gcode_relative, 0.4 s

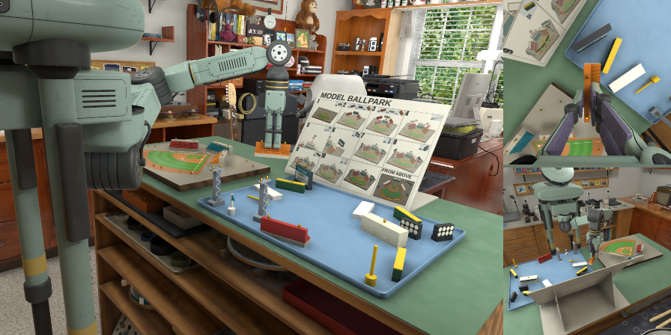R 717 28 127, 0 0 -100, -78 -62 0, 9. Base. Camera -66 -699 349, 67 69 -27, 73 -68 5

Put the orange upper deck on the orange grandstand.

G91 G1 X-7.5 Y60.4 Z1.7 A-0.4 B-0.3 C-28.2 S5.7
